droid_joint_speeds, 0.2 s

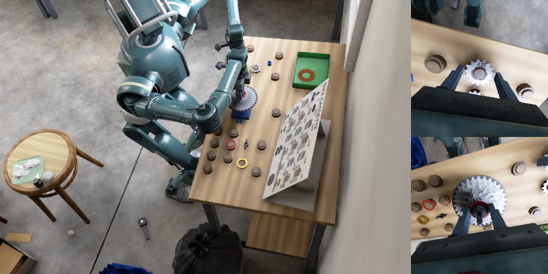R joints 103 16 -95 105 -78 86 -94, 376 1 125, 0 0 -100, -3 100 0, 41. L joints 94 65 -108 137 -99 79 -106, 309 229 24, 1 0 -100, -4 100 0, 71. Torso joints 331. Base. Camera 691 -1012 1462, -25 48 -84, 95 27 -13

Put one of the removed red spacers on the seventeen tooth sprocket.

[0.00, 0.00, 0.00, 0.01, -0.01, -0.01, 0.00, 0.49, 0.00, 0.00, 0.00, 0.00, 0.00, 0.00, 0.00, 0.49, 0.000, 0.000, 0.000, 0.00]
